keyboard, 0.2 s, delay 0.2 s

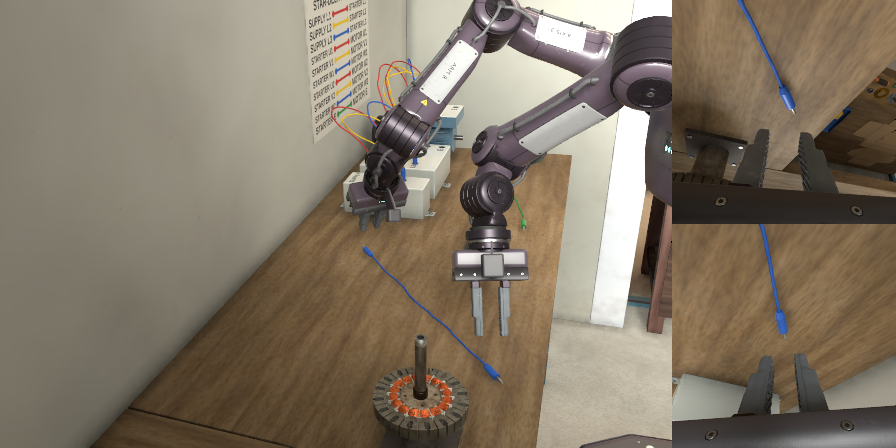R 41 584 1229, -16 86 48, -95 0 -31, 19. L 211 588 840, -3 85 -52, 100 0 -7, 27. Base. Camera 667, -2 43 90, 100 5 0

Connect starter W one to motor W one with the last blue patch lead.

R> f1 L> f1
